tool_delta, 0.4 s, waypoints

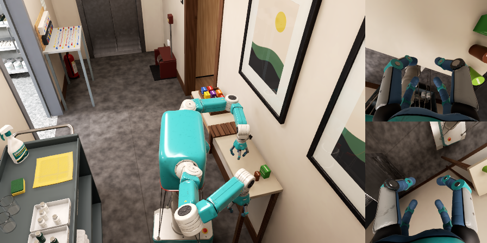R 256 1147 724, 0 100 -1, 91 0 42, 59, tips 0 -36 123, 36 0 123, 0 36 123, -36 0 123. L 355 1314 1219, -1 100 -1, 99 1 -15, 50, tips 0 32 123, 31 0 123, 0 -31 124, -32 0 123. Base. Camera 2276, 0 65 76, 100 1 0

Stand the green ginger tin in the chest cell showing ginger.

R500500500500500500501t500501500i500500500m500500500r500500500 L345560512500499461501t500500500i500500500m500500500r500500500 B500500500
